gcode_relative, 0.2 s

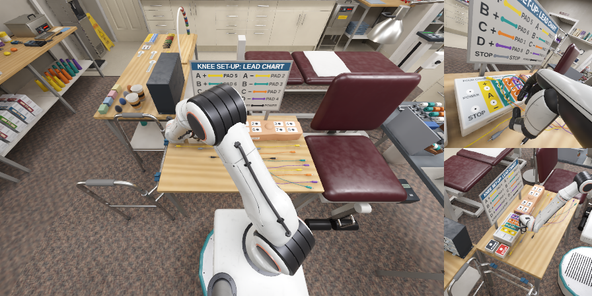R 638 261 123, 26 -3 -97, 61 -77 19, 8, tips 24 46 155, 25 88 157, 9 62 105, -14 57 94, -31 55 85. Base. Head 0 54. Camera 14 158 864, 58 0 -81, 0 -100 0

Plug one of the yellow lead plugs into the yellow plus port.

G91 G1 X-8.4 Y-2.7 Z-0.1 A6.0 B-1.4 C-5.0 S7.7
